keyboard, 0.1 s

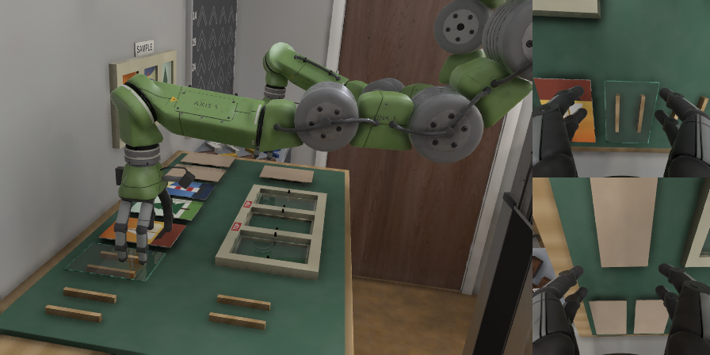R 29 393 1304, -7 100 1, -15 0 -99, 106, tips 18 -61 147, 18 61 147, -18 61 147, -18 -61 147. L -190 420 763, 3 100 -1, -15 0 -99, 107, tips 18 62 147, 18 -61 147, -18 -61 146, -18 61 146. Base. Camera 489, 2 35 94, 100 -7 0

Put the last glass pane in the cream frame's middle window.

L> a3 f3 s4 x1
